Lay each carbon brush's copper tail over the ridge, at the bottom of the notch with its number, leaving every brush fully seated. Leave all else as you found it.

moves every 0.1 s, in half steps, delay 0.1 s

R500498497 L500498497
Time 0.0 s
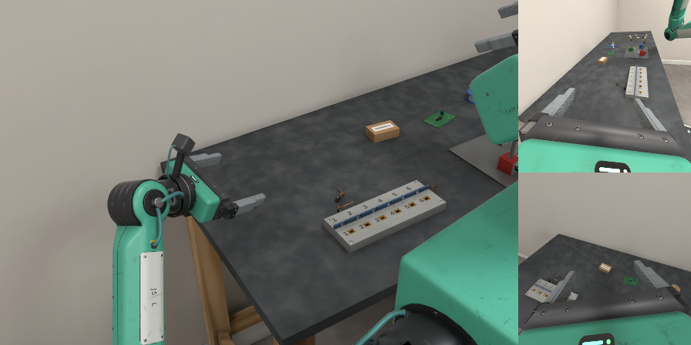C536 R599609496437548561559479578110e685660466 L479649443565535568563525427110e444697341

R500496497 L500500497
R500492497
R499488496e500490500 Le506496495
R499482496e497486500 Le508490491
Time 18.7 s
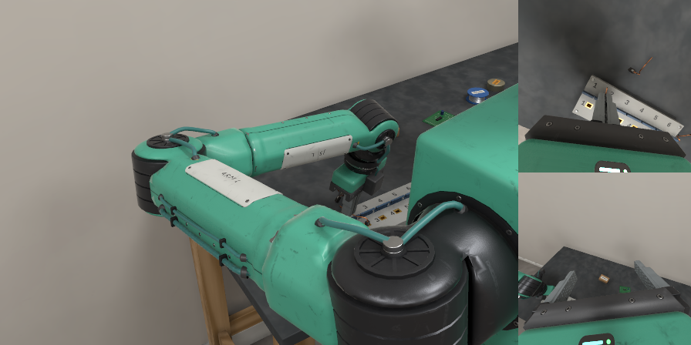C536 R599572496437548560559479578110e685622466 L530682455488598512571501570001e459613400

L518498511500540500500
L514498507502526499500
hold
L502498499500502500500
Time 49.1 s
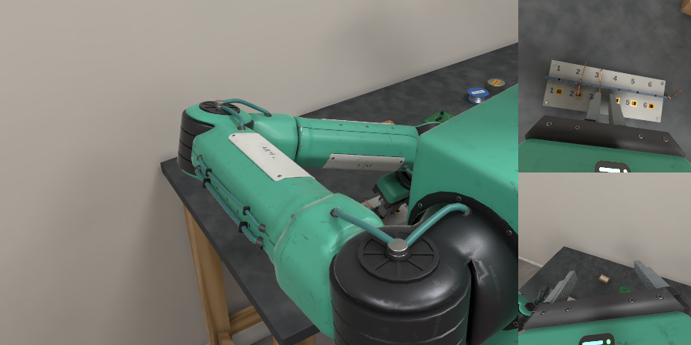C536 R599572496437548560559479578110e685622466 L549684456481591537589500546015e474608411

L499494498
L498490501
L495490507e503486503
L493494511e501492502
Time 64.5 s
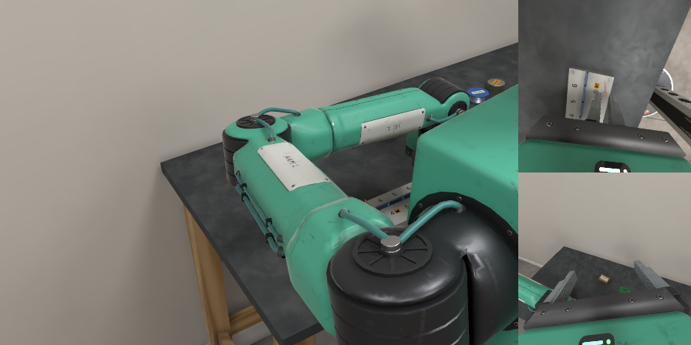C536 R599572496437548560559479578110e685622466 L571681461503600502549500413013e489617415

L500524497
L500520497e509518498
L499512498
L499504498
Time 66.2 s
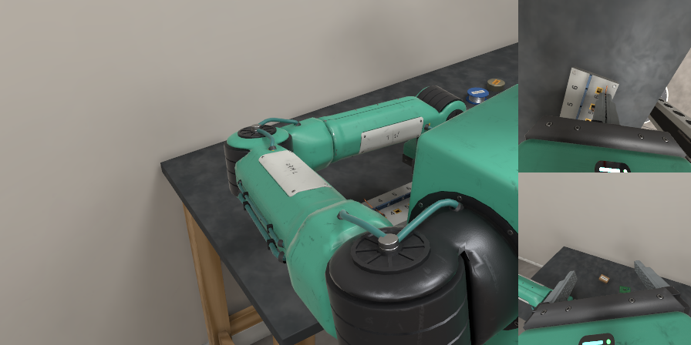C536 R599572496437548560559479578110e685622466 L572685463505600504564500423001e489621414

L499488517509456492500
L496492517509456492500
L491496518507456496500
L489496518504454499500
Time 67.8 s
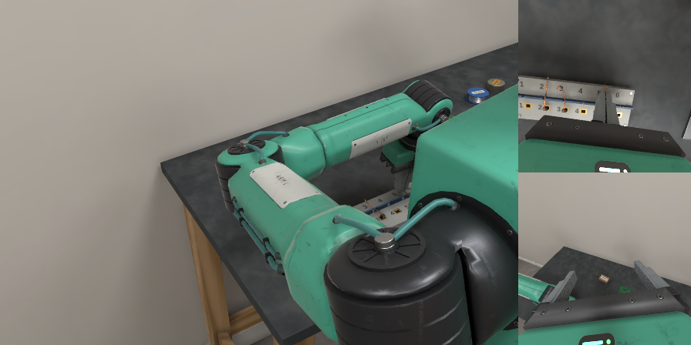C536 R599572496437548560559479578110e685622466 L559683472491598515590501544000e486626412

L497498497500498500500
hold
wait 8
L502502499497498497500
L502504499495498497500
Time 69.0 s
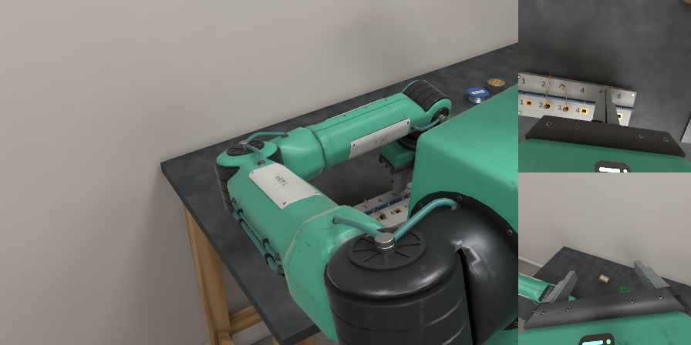C536 R599572496437548560559479578110e685622466 L559683471491599515589501546000e486626411

L500504497493500495500
L502504496493500495500
L500504497492500496500
L500504497492500496500
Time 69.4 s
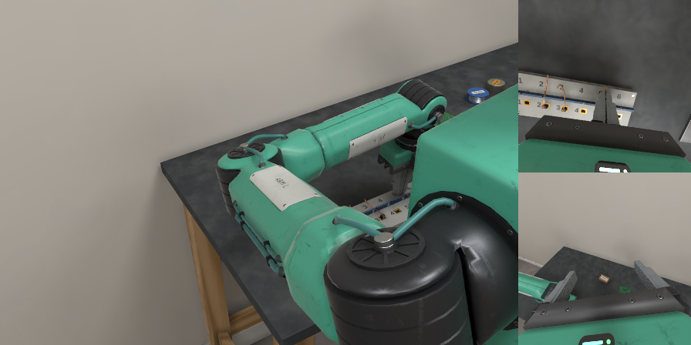C536 R599572496437548560559479578110e685622466 L559684472494599510589500547000e487627411

L500504497
L500506497499500498500
L500506497
L499504496500500500514
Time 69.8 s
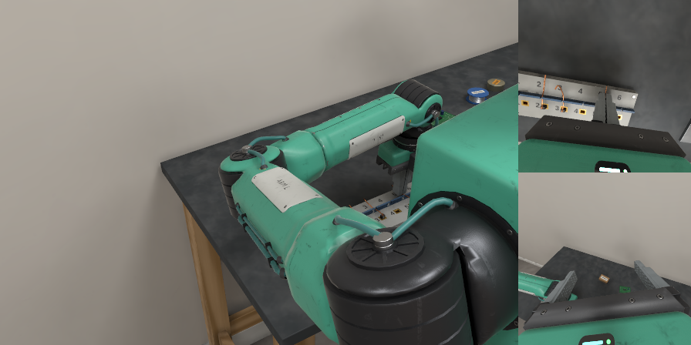C536 R599572496437548560559479578110e685622466 L559685472496600506589501547000e487628411

hold
L499498498
hold
hold
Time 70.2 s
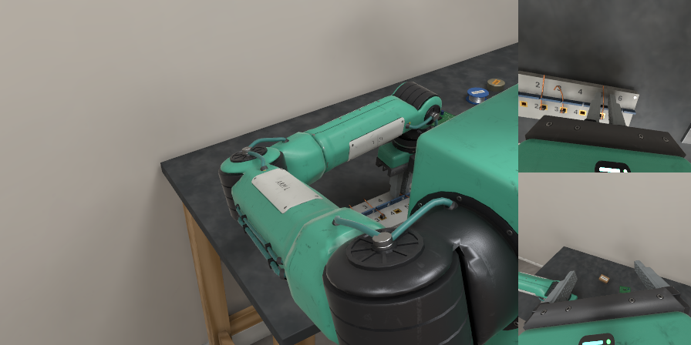C536 R599572496437548560559479578110e685622466 L559686471496600505589501547014e487628411

hold
L500482497
L500468494503500500500e498494501
L502472477518500509500
L506486461536500517500
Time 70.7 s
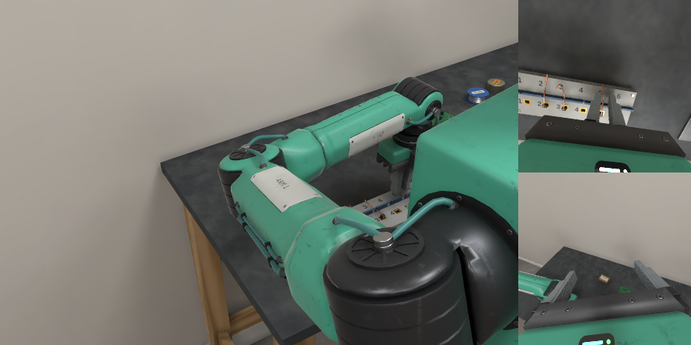C536 R599572496437548560559479578110e685622466 L559683471496600506589500546014e487627411

L508492454544500521500
L506496455541500520500
L505506472524500513500
L501514489508500506500
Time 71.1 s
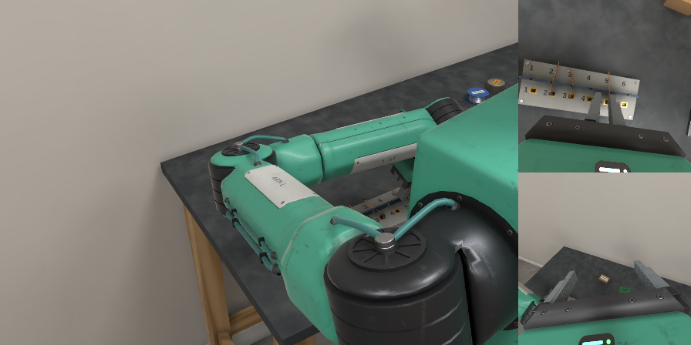C536 R599571496436548560559479578110e685622466 L560681463483592534589500546014e483625410

L499512498
L499506498500500500500
L499502496
hold
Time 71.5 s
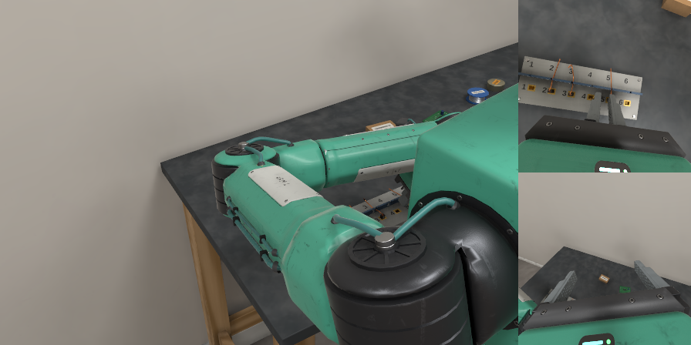C536 R599572496437548560559479578110e685622466 L561683462480591538589500546014e484626410

L499496498
L498490501
L495490507
L493494511
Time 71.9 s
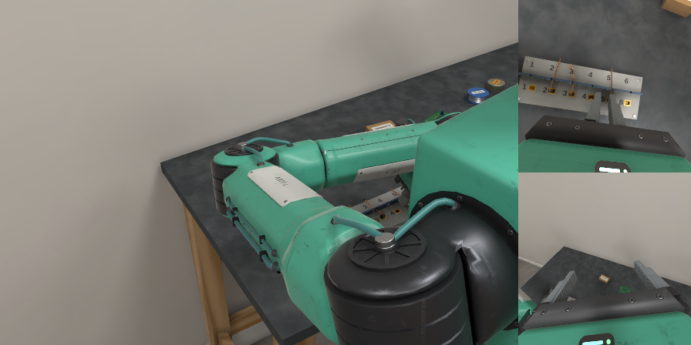C536 R599572496437548560559479578110e685622466 L561683462480591537589500546014e484626410

L494500508
L495502504
L497504500
L500504497
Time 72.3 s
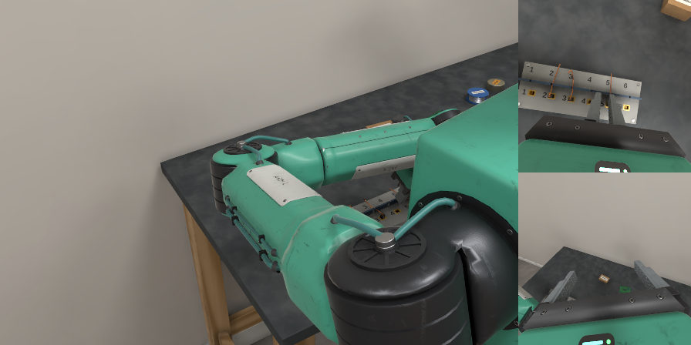C536 R599572496437548560559479578110e685622466 L559683464480591537589500546014e484626410

L500502497
hold
hold
L500488497
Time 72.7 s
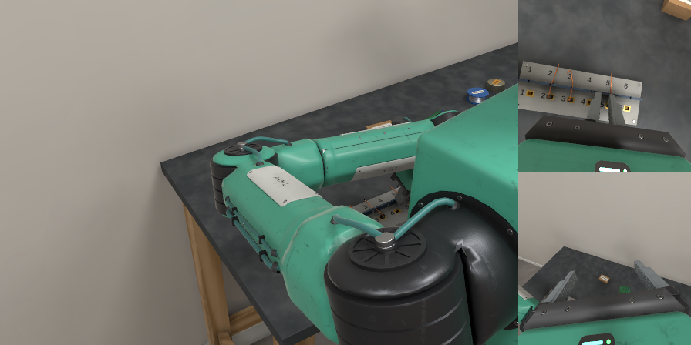C536 R599572496437548560559479578110e685622466 L559684464480591537589500546014e484626410

L495478494503500500500
L466482482508500504500
L434494469514500507500
L419500461518500509500
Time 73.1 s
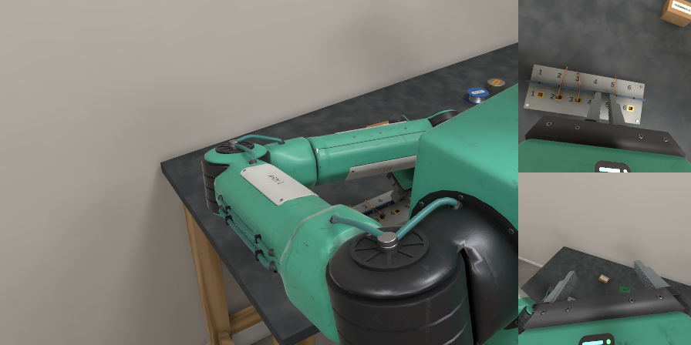C536 R600572496436548560559479578110e685622466 L555681462479589541589500546014e480625410

L419498461518500509500
L422498461516498510500
L429498466515498508500
L455500478511500507500
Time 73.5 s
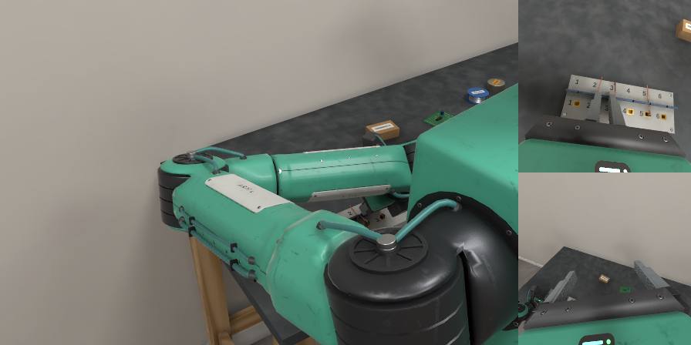C536 R599571496436548560559479578110e685622466 L538681454473581552588500547014e465623402

L481500490
hold
L500498497
hold
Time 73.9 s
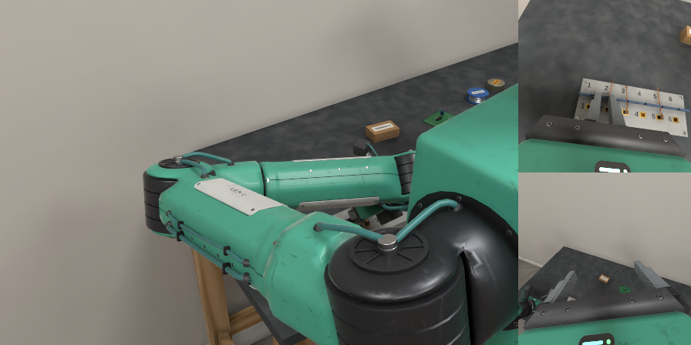C536 R599572496436548560559479578110e685622466 L534681452471579555588500547014e461623399

hold
hold
hold
hold
L499504498
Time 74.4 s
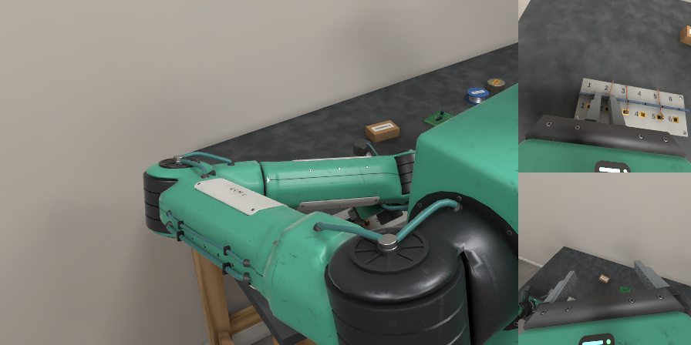C536 R599572496437548560559479578110e685622466 L534681452471579554588500547014e461623399

L496510498
L497510497
L500506497
L500504497
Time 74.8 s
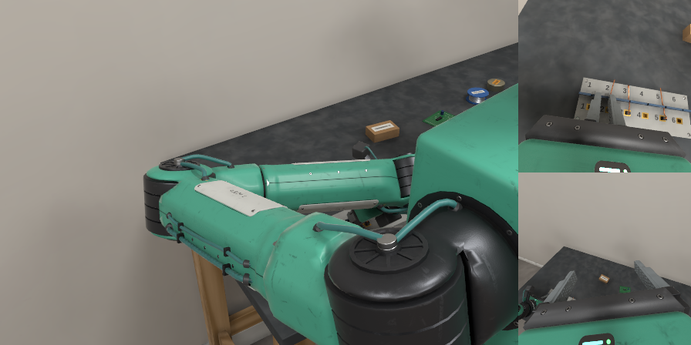C536 R599572496437548560559479578110e685622466 L533683452471579554588500547014e461623398

hold
L499500498
hold
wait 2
L500480497499504498500e495480504
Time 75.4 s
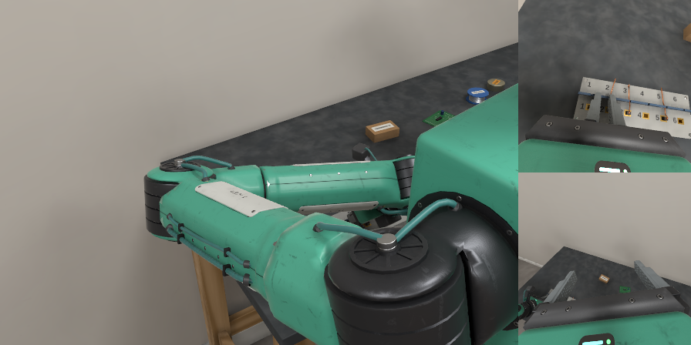C536 R599572496437548560559479578110e685622466 L533684452471579554588500547014e461624398

L500458497497510500540
L501436489494526500540
L503424476489542499540
L503414463485550497540
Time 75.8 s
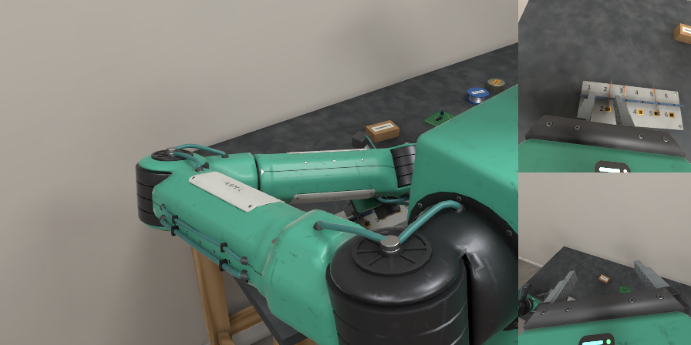C536 R599572496436548560559479578110e685622466 L533676452477580555593501538046e457617398

L502410456485552497540e443420464
L501408452486554496525e444418456
L501414452487550498500
L501444467493530498500
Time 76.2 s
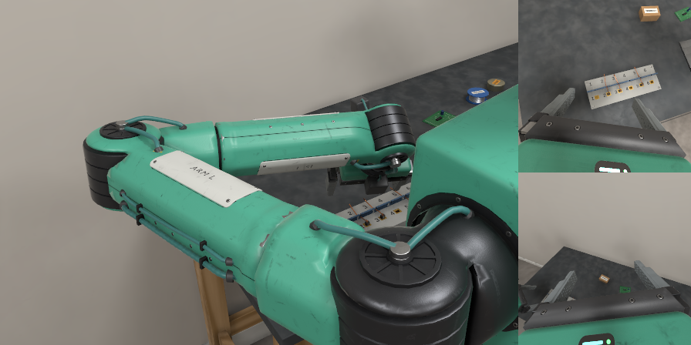C536 R599571496436548560559479578110e685622466 L534657443499586550600501500110e446601390

L501480489496510498500
hold
L500500500
hold
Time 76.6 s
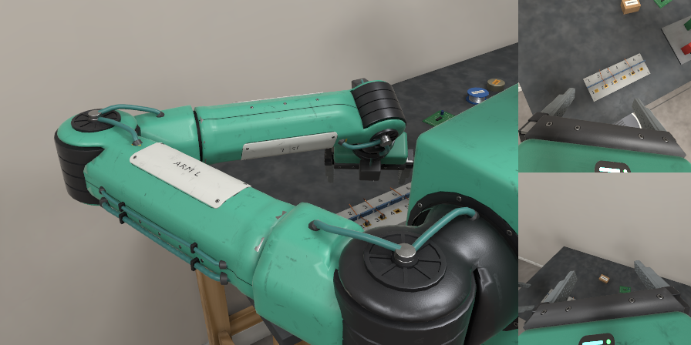C536 R599572496436548560559479578110e685622466 L534650440506588547599500487110e442595387

hold
hold
L499500496
hold
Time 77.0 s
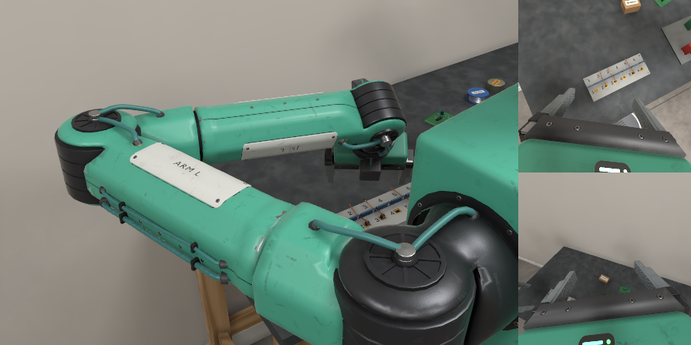C536 R599571496437548560559479578110e685622466 L534651439506588547599500487110e442595387

hold
hold
hold
hold
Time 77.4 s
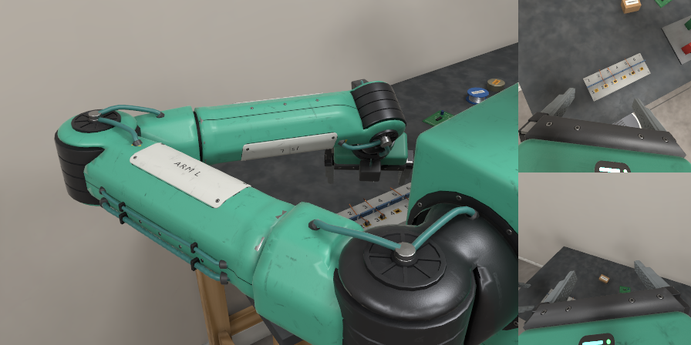C536 R599572496437548560559479578110e685622466 L534651439506588547599500487110e442595387

hold
hold
hold
hold
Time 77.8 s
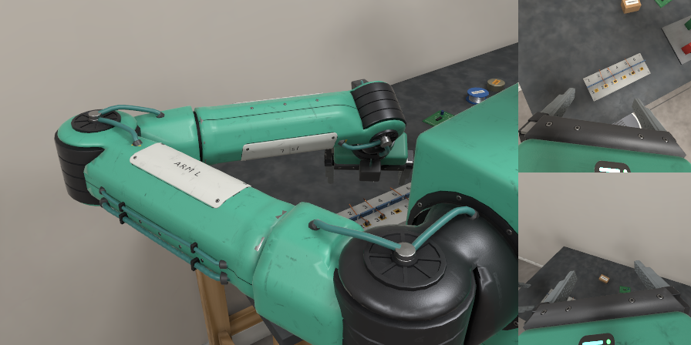C536 R599572496437548560559479578110e685622466 L534651439506588547599500487110e442595387

done
